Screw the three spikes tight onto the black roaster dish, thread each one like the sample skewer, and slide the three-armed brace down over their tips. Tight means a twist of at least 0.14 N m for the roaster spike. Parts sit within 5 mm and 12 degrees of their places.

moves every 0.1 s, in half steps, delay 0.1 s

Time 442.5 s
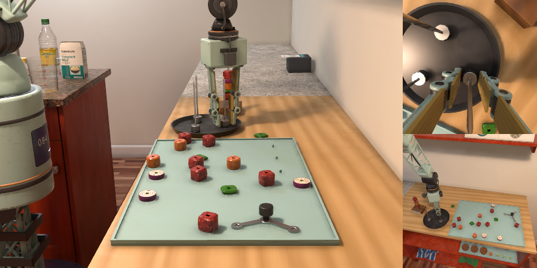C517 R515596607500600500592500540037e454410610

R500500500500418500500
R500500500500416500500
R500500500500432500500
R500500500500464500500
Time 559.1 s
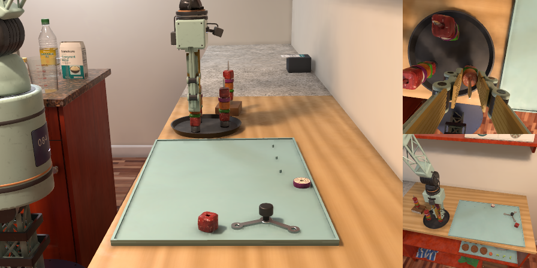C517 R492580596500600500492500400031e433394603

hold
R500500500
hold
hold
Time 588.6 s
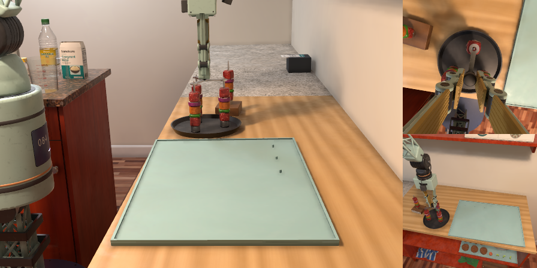C517 R500559607500600500496500400024e422386611

R498524501
R500522500
R500514500
hold
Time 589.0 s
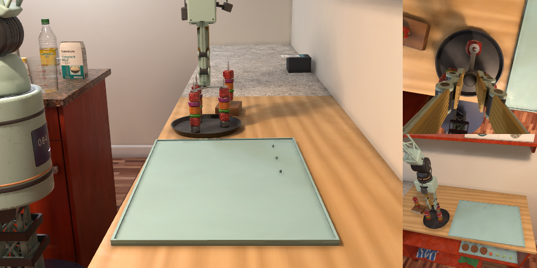C517 R500564608500600500496500400024e425388611

hold
R500502500500500500521
hold
hold
hold
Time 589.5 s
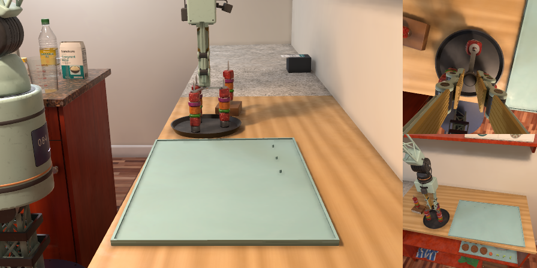C517 R500565608500600500496500400024e426388611

hold
hold
R502494499
R500474500
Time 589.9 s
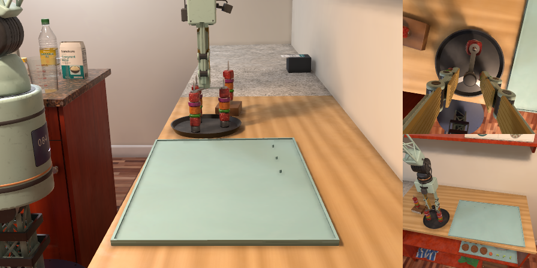C517 R500565608500600500496500400045e426388611

R498448501500500500540
R480424501500500500540
R461416503500500500540
R429428504501500502540
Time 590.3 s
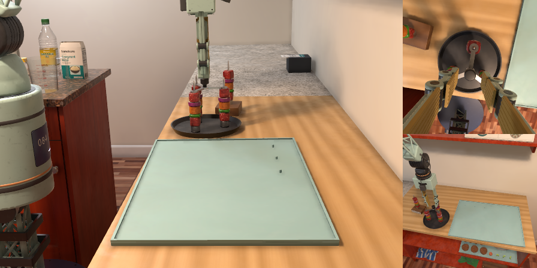C517 R499555608501600500496500400054e418384612

R408450506499500503540
R396468506499500503537
R395472507
R412478504
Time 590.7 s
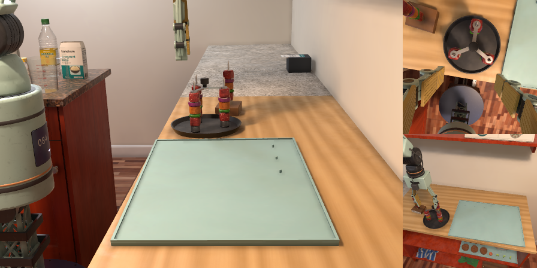C517 R482543609502600500496500400111e397375613

R437484504
R467494502
hold
hold
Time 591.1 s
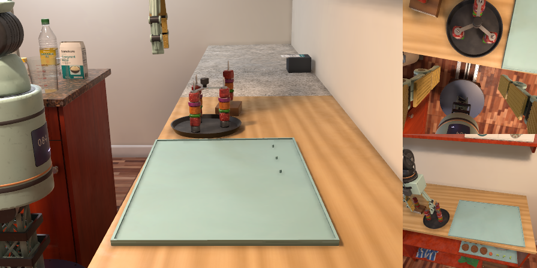C517 R468539610502600499496500400119e384371614

hold
hold
hold
hold
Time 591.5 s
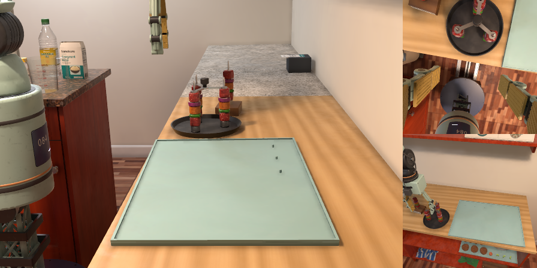C517 R468540609500600500496500400119e385371614

hold
hold
hold
hold
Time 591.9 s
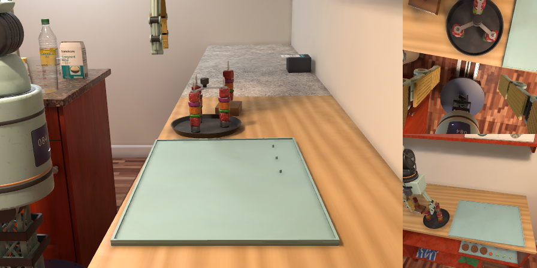C517 R468540609500600500496500400119e385371614

hold
hold
hold
hold
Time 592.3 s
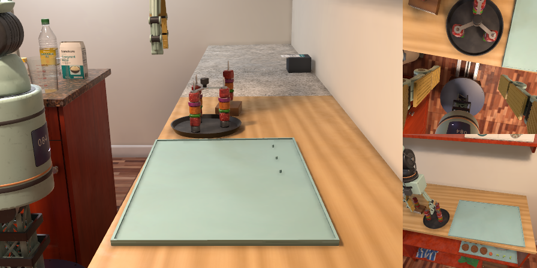C517 R468540609500600500496500400119e385371614

done
